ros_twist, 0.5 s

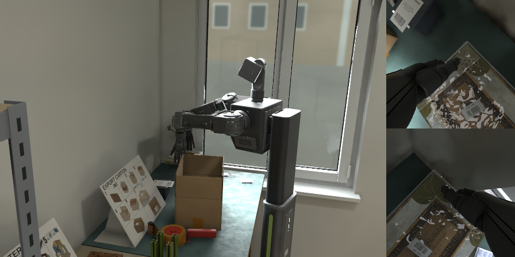R 611 -173 958, -24 58 -78, 26 -73 -63, 31, tips 58 74 73, 28 113 88, 5 121 94, -18 114 89, -39 96 78. L 572 -73 956, 21 -60 -78, 29 -72 63, 30, tips 58 -74 73, 28 -114 88, 5 -120 95, -18 -114 89, -39 -95 78. Base. Camera -697 1707 1714, 53 -80 -26, -83 -56 2

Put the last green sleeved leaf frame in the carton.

right_twist: {linear: {x: 0.000, y: 0.000, z: 0.099}, angular: {x: 0.00, y: 0.00, z: 0.00}}
right_gripper: {position: 0.016}
right_thumb: {thumb_x: 0.000, thumb_y: 0.000, thumb_z: 0.000}
right_index: {index_x: -0.002, index_y: -0.003, index_z: 0.000}
right_middle: {middle_x: 0.000, middle_y: 0.000, middle_z: 0.000}
right_ring: {ring_x: 0.000, ring_y: 0.000, ring_z: 0.000}
right_little: {little_x: 0.000, little_y: 0.000, little_z: 0.000}
left_twist: {linear: {x: 0.001, y: -0.001, z: 0.099}, angular: {x: 0.00, y: 0.00, z: 0.00}}
left_gripper: {position: 0.015}
left_thumb: {thumb_x: 0.000, thumb_y: 0.000, thumb_z: 0.000}
left_index: {index_x: 0.000, index_y: 0.001, index_z: 0.002}
left_middle: {middle_x: 0.000, middle_y: -0.002, middle_z: -0.002}
left_ring: {ring_x: 0.000, ring_y: 0.000, ring_z: 0.000}
left_little: {little_x: 0.000, little_y: 0.000, little_z: 0.000}
cmd_vel: {linear: {x: 0.000, y: 0.000}, angular: {z: 0.000}}
